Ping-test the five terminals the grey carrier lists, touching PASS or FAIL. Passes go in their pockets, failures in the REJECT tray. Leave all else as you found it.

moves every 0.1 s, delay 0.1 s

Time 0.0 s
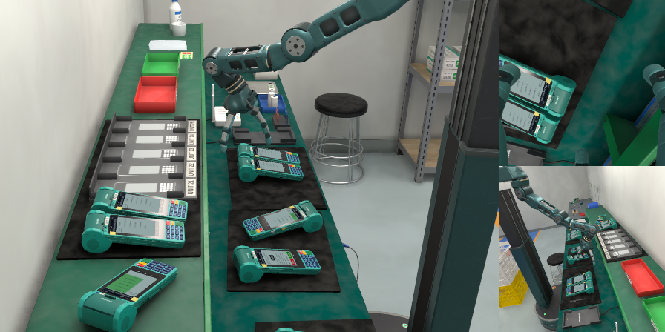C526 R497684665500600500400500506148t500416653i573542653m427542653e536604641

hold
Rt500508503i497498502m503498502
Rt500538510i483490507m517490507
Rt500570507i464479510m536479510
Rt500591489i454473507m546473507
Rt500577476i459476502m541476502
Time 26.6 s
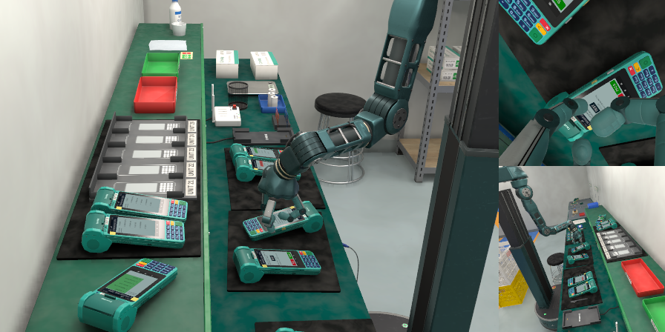C526 R519700576491600496563502422010t500500653i517510613m483510613e587637604

R499508556512507494500
R500518544510505494500
R501523529506504495500
R501517514503502497500
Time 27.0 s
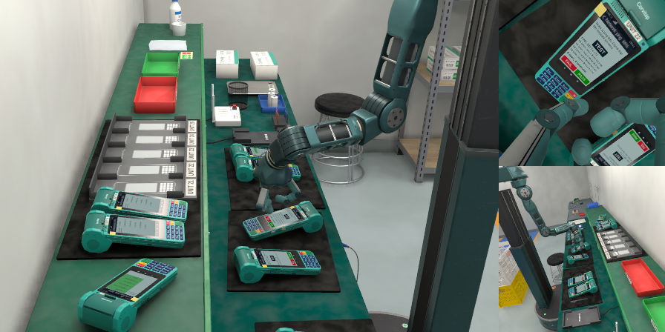C526 R518705598501599511556509417009t500500653i517510613m483510613e585637606

hold
hold
hold
R500500500
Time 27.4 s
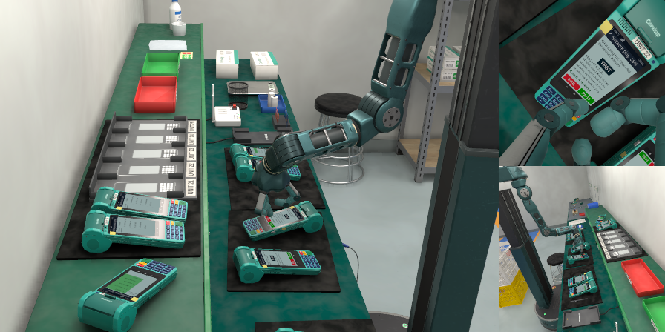C526 R519708600503599513555509417009t500500653i517510613m483510613e585637606

R500501500
R501507500
R502513499
R502513499
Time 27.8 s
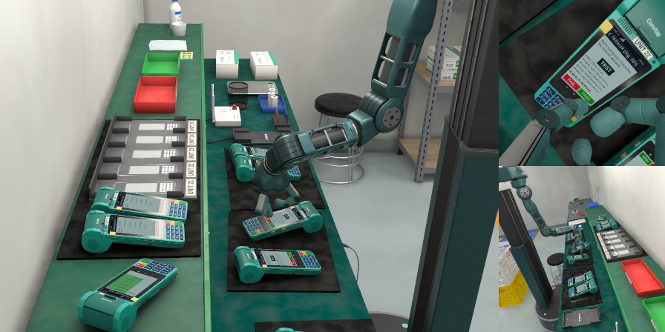C526 R519709600502599513555509417009t500500653i517510613m483510613e585637606

R502509500
R502507501
R501507501
R500504500
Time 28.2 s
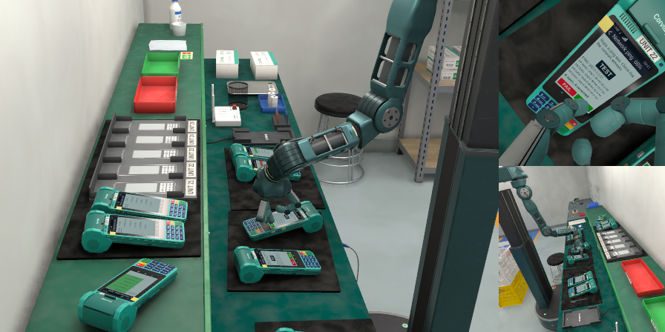C526 R520714600502599513555509417010t500501653i517510613m483510613e584637605

Rt500499500
hold
R501503499500501500500t500498501
hold
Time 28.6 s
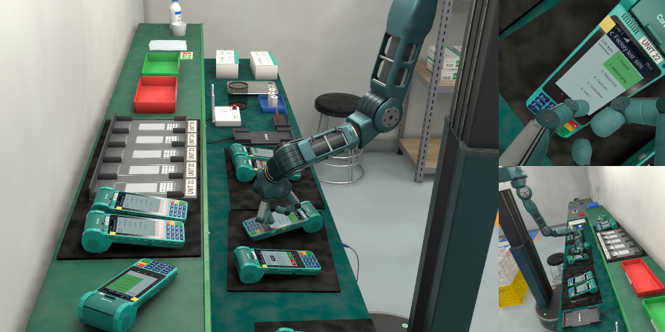C526 R519714600502599513555510417010t500501652i517510613m483510613e584637605

hold
R500491497499499500500
R500479491498497501500
R503470476497492502500
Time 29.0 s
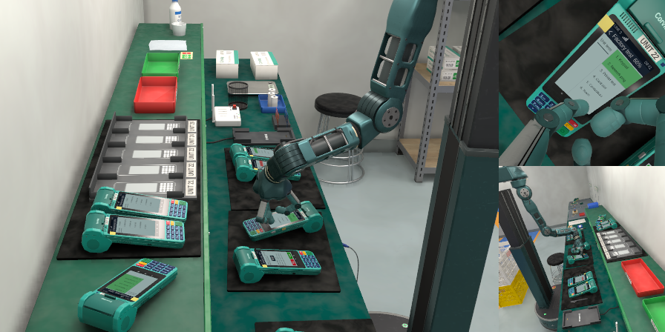C526 R519712599502599512555509417010t500500653i517510613m483510613e586637606

R507467461495488502500
R512475450493485502500t500501500
R514487443491484502500
R516499441490483501500
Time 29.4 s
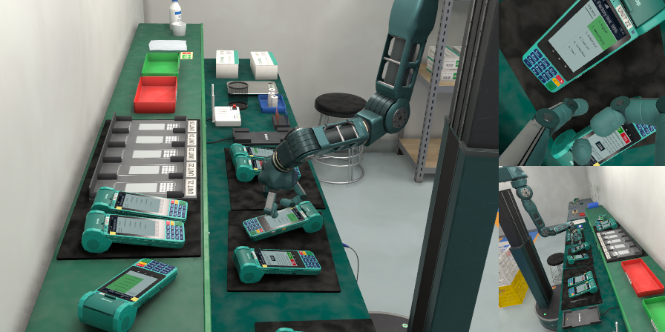C526 R523700582496600504569505428010t500500653i517510613m483510613e590638606

R515507444489483501500
R513517455491485500500
R510524470493489500500
R505518485496494500500
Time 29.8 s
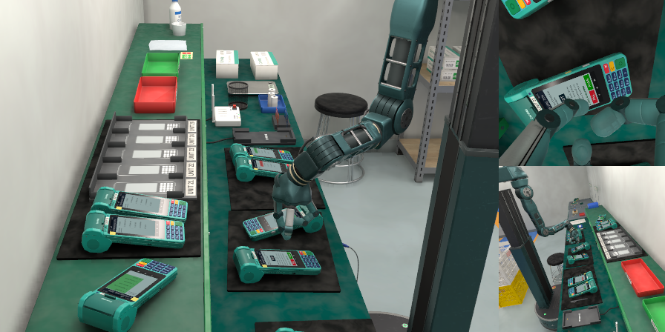C526 R529704560496600491584498445010t500500653i517510613m483510613e591638604

R502507495
hold
R500500500499500500500
hold
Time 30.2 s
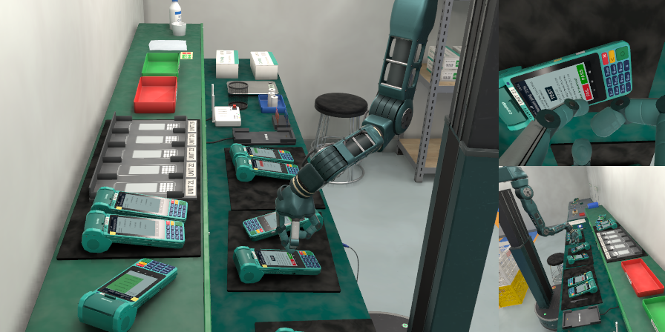C526 R530708558496599488585497448010t500500653i517510613m483510613e591638604

R500501502
R500505508
R501509515
R502510518
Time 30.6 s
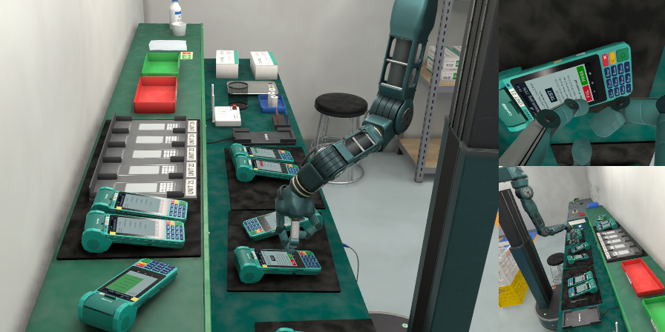C526 R530709560497599488585497448010t500500653i517510613m483510613e592638605

R502509515
R500508509
R499508503
R498507499
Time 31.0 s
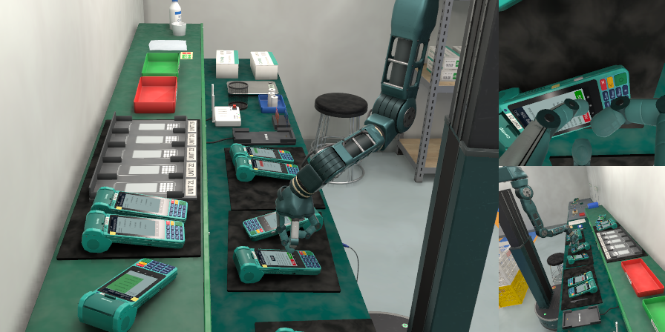C526 R531713565497599488585496448010t500500653i517510613m483510613e593638607

R499506499
Rt500499500
hold
Rt500497501
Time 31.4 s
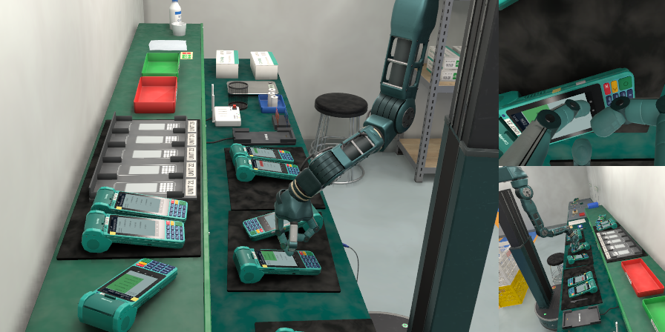C526 R530714565496599488585497448011t500502652i517510613m483510613e593638607

hold
R500501500t500497502
R499492500500499500500t500496502
R495480499500499501500
R485466496501498503500t500499501
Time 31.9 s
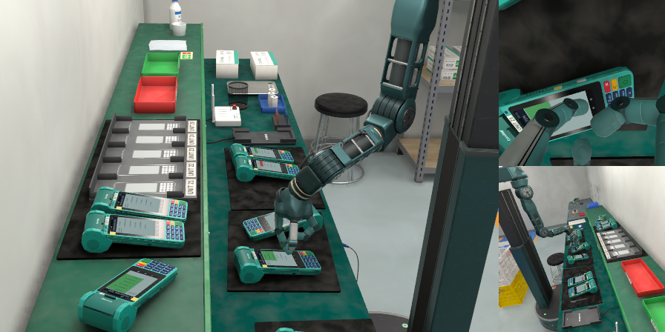C526 R529711565496599487586497449010t500498653i517510613m483510613e593638607

R475456492501498504500t500501500
R469451490501497505500t500502499
R467451490501497506500
R466451491501497506500
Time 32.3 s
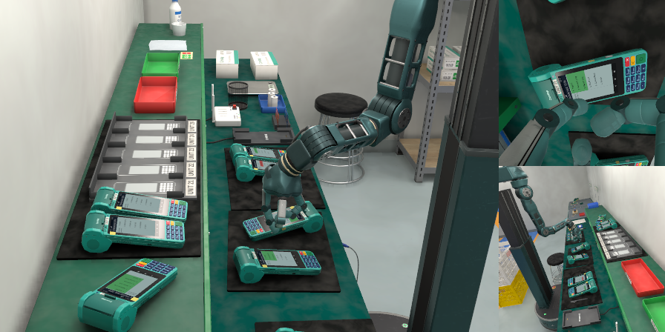C526 R517691561489599488588504452009t500500653i517510613m483510613e588637603

R466451491500497506500
R465451490500497506500
R464452491500497506500
R462454491500496507500
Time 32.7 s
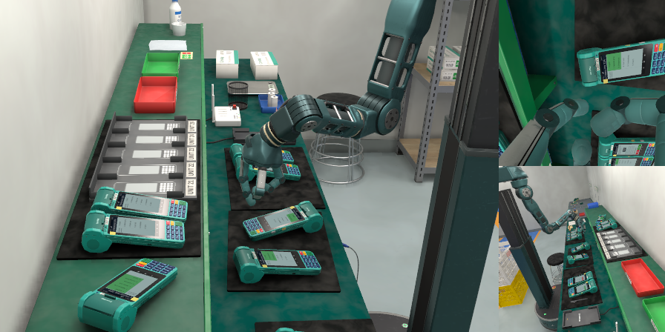C526 R502670557481597488589512456009t500500652i517510613m483510613e578634596

R459458491500496507500
R454464492500496507500
R449470492500496507500
R445480493500496507500
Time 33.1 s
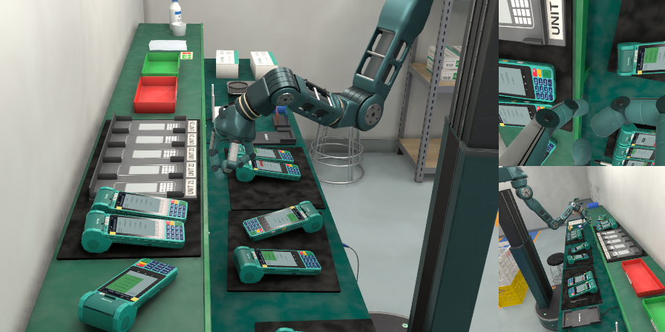C526 R485655553473595487590520461009t500500652i517510613m483510613e568630590

R442489494500495506500
R441498495499494506500
R441504496499494506500
R446511498498494506500
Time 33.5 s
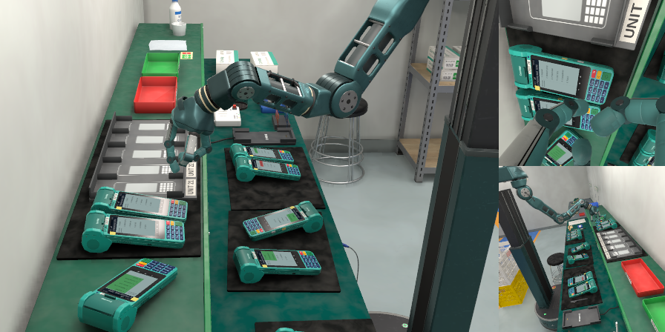C526 R457652550466593484591528469009t500500652i517510613m483510613e549617585

R453517498497493506500
R466521499497494504500
R479521499497495502500
R491514500
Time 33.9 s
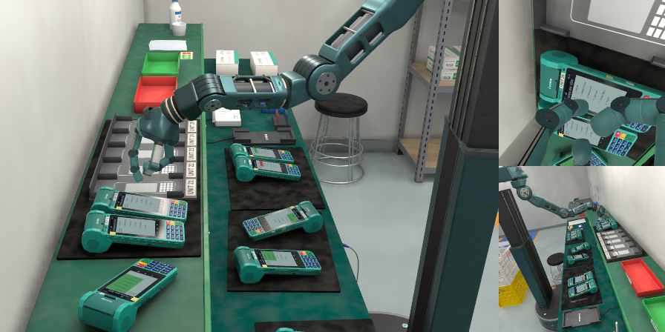C526 R441659549463590477592531476009t500500652i517510613m483510613e539608585

R498506500499499501500
hold
hold
hold
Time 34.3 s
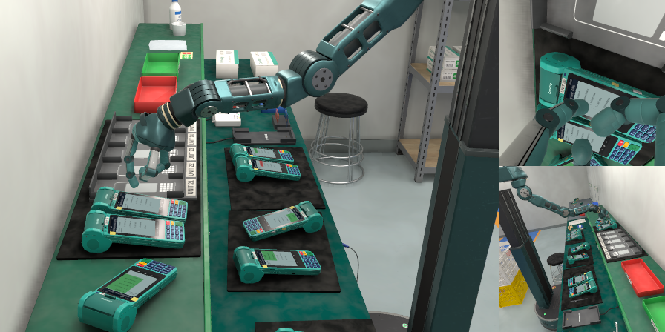C526 R441661549463590476592532477009t500500652i517510613m483510613e538607586

hold
R498508500
R496514500
R496514501499501500500
R498509500
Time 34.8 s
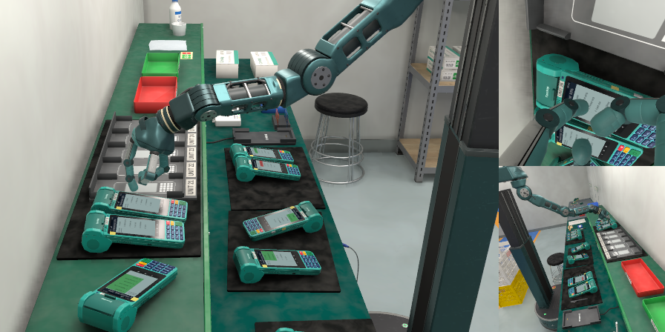C526 R440664549463590476592532477009t500500652i517510613m483510613e537606585

R499507500500500500500
R500505500
R500503500
R500502500
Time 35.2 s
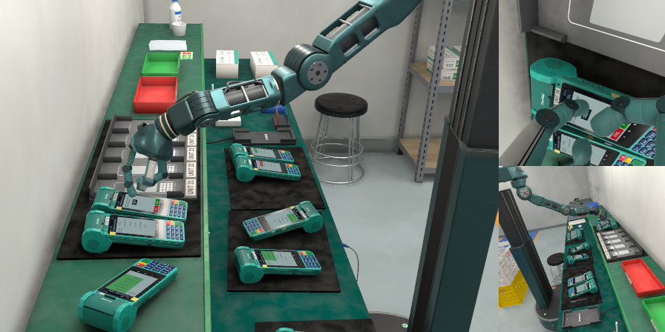C526 R439667549462589476592532476010t500501652i517510613m483510613e535603585

R500499500t500499501
R502496499
R505495492
R507497485
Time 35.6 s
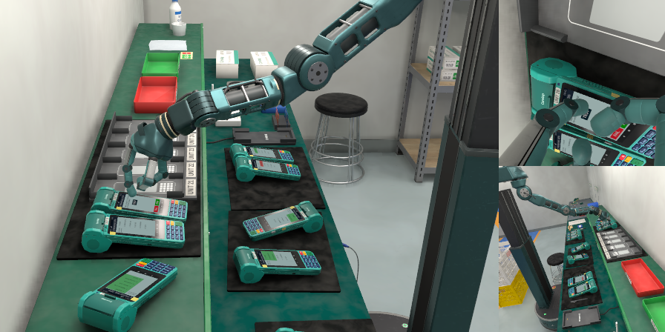C526 R439666549463590476592532476010t500500653i517510613m483510613e536604585

R505501488
R502504495
R499506500
R498505500
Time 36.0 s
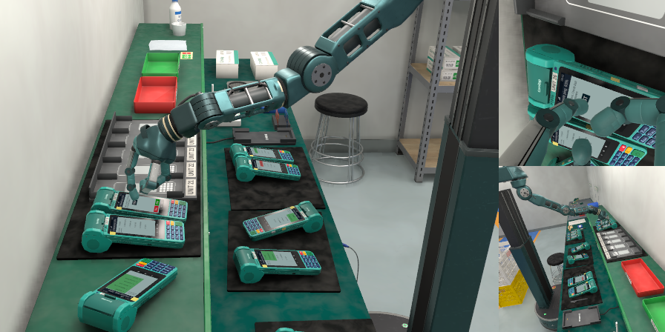C526 R441667545462590476592532476010t500500653i517510613m483510613e536603582

R499504501
hold
hold
R501499500
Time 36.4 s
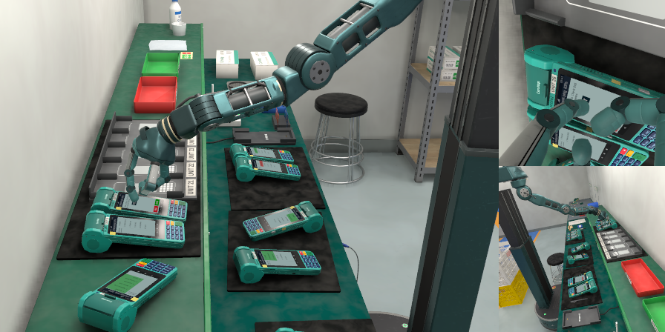C526 R441667545462589476592532476010t500501652i517510613m483510613e536602582

R502495500
R504487497503500501500
R509480493506500503500
R522478486510499505500
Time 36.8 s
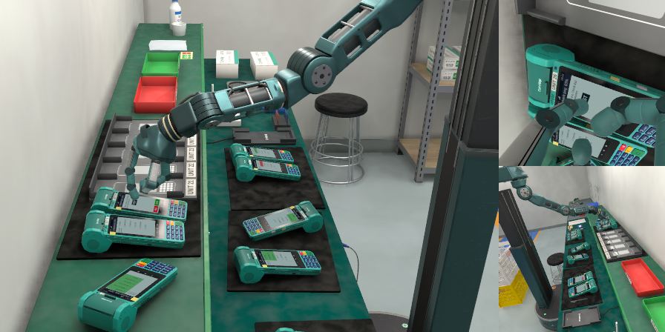C526 R442663544461590479591534477009t500500653i517510613m483510613e539607582

R534482481513497507500
R542498480514495506500
R545517483513494504500
R544530487511492503500
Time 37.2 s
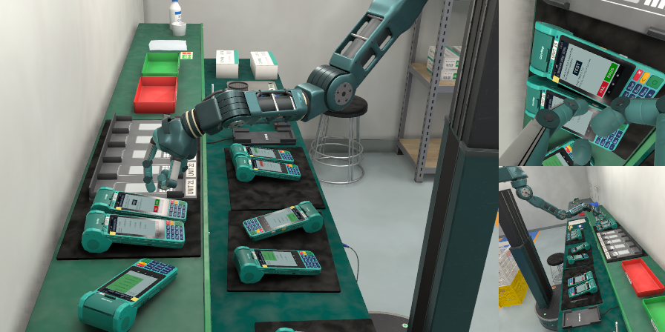C526 R457659537454589492589545489009t500500653i517510613m483510613e554617578

R538534490509492502500
R524532495506494501500
R511527498503497500500
R502516502
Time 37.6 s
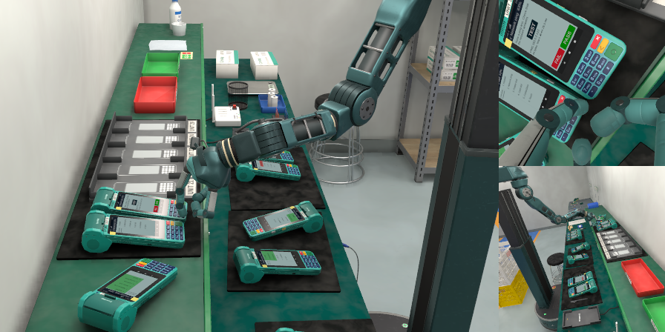C526 R470673534452588498588548503009t500500653i517510613m483510613e562623579

R497506505
R496500509
R497498511
R498498509
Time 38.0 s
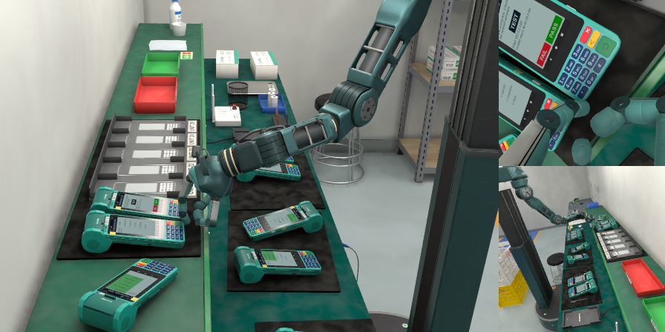C526 R470675536452588498588548503011t500502652i517510613m483510613e562624581

hold
Rt500497501
hold
R499500500
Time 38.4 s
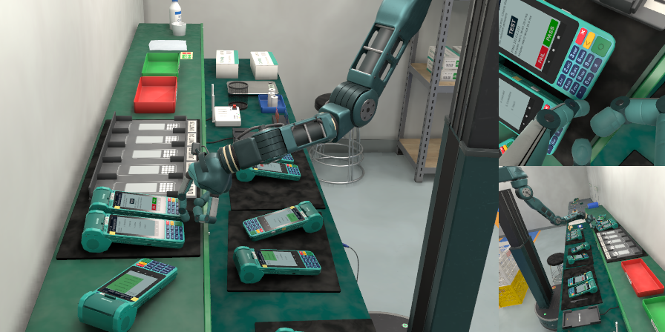C526 R469675538453588498588547503010t500501652i517510613m483510613e562624582

Rt500498501
hold
hold
R501490498
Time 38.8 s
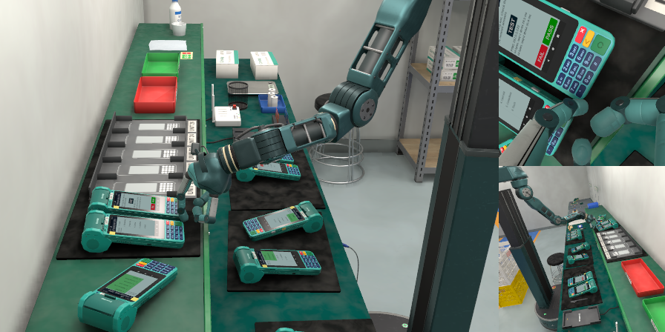C526 R469675538453588498588547503010t500499653i517510613m483510613e562624582

R500480496500499500500
R493471501t500501500
R484468508501499501500
R475472516501497502500
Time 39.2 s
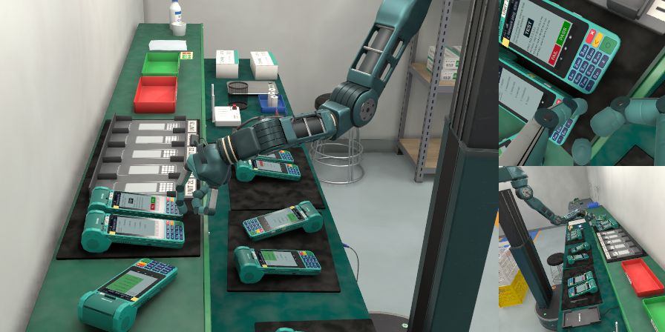C526 R467666538452588498588548504010t500499653i517510613m483510613e561623582

R471482521500496501500
R476499519499496500500
R486513513499496498500
R495514507
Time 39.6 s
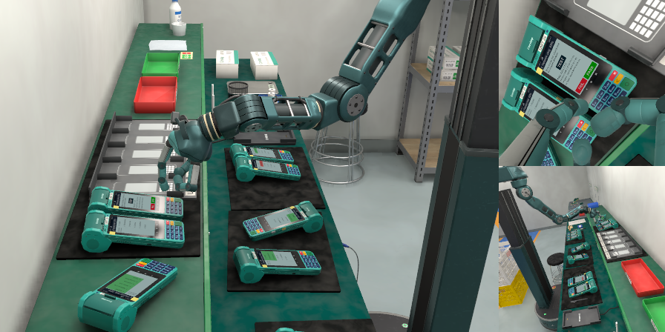C526 R457661545452588495587548509009t500500653i517510613m483510613e555621585

hold
hold
hold
hold
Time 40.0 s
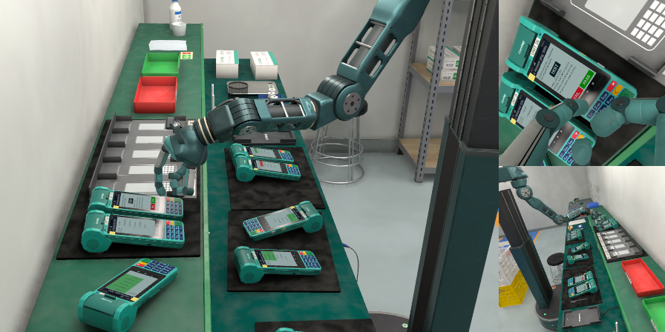C526 R456663546453588495588547510009t500500653i517510613m483510613e555621586

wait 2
R500500500
hold
R499500501
R494503505
